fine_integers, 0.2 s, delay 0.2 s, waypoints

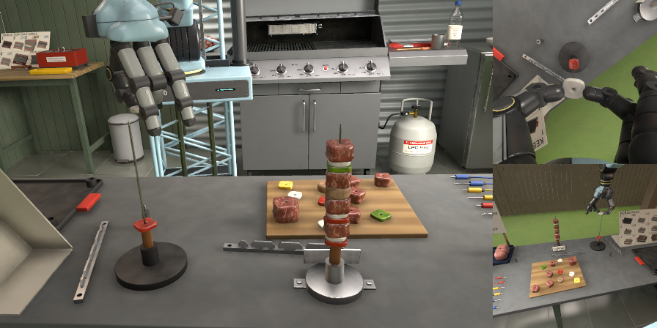R 811 21 1109, -1 1 -100, 78 63 0, 26, tips 0 -28 158, 30 95 176, 0 22 160, -30 95 176. Base. Camera 1487 181 1278, -92 1 -38, 3 100 -5
81131,2089,110935,-13495,-28224,-134,2597,0,-2764,15819,3034,9530,17634,0,2163,15994,-3034,9541,17593,0,0,0

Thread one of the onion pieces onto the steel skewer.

82721,-24,110987,-13198,-28481,-54,1204,0,-2360,15642,3034,9495,17650,0,1563,15752,-3034,9520,17601,-5,0,-3
